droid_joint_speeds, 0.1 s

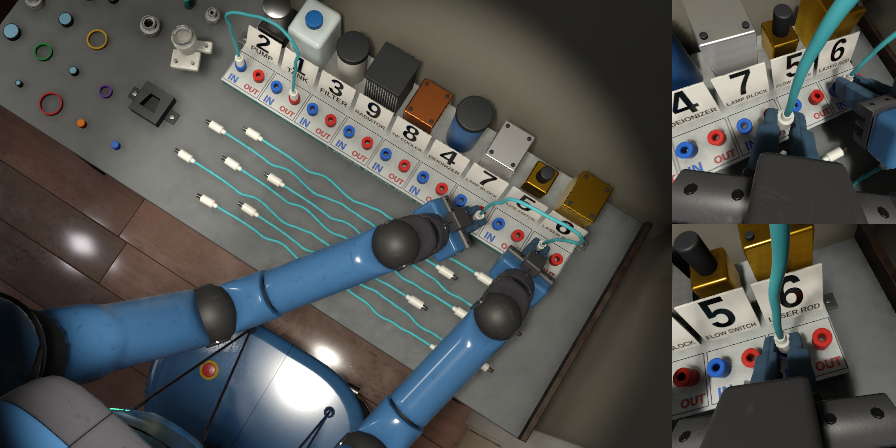R joints 12 6 99 3 -58 -4, 623 -321 67, 73 -11 -68, -15 -99 0, 12. L joints -39 25 83 -4 -62 5, 601 -192 125, 60 -41 -69, -56 -83 0, 14. Torso joints 642. Base. Camera 274 -115 1497, 14 9 -99, 52 -86 0

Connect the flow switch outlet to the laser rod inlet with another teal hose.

[0.01, 0.03, -0.20, 0.02, 0.09, -0.01, 1.00, 0.01, 0.03, -0.05, 0.01, 0.02, -0.01, 1.00, -0.002, 0.000, 0.000, 0.00]
